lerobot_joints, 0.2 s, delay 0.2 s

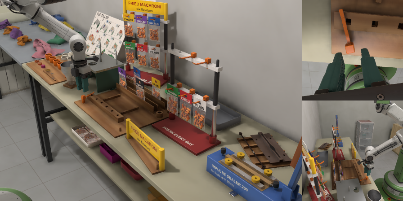R joints -107 80 137 105 -63 -49 143, 474 270 92, 0 0 -100, 41 -91 0, 30. Torso joints 593. Base. Camera 41 -1386 882, 39 80 -46, 90 -44 -2
{"j1.pos": -107.2, "j2.pos": 80.1, "j3.pos": 136.9, "j4.pos": 104.8, "j5.pos": -62.7, "j6.pos": -49.4, "j7.pos": 143.5, "grip.pos": 32, "t1.pos": 593.1, "forward.pos": 0.0, "left.pos": 0.0, "turn_left.pos": 0.0}

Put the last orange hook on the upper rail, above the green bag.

{"j1.pos": -107.3, "j2.pos": 80.0, "j3.pos": 137.1, "j4.pos": 104.2, "j5.pos": -62.8, "j6.pos": -49.0, "j7.pos": 144.1, "grip.pos": 32, "t1.pos": 593.1, "forward.pos": 0.0, "left.pos": 0.0, "turn_left.pos": 0.0}
